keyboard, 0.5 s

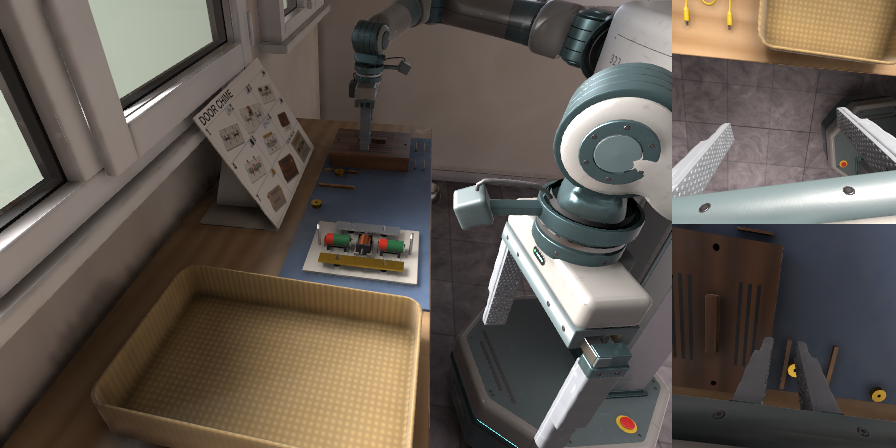R 75 502 1030, -1 100 0, -18 0 -98, 27. L 185 376 258, 0 100 0, -6 0 100, 128. Base. Camera 1351, 0 60 80, 100 0 0

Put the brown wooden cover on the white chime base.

R> d18 f5 w70 L> w1
